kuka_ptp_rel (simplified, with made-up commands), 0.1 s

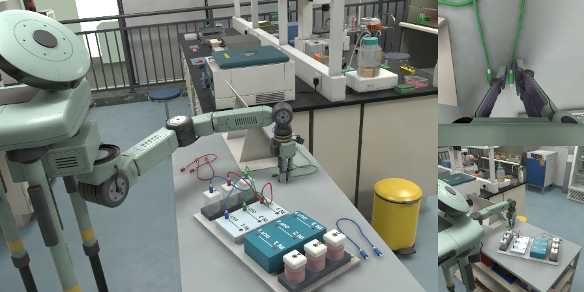R joints -52 96 86 67 86 95 -31, 828 205 18, 0 0 -100, 29 -96 0, 16. Torso joints 619. Base. Camera 465 -1078 750, 9 91 -41, 99 -14 -8

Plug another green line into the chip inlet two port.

GRIP(8.8)
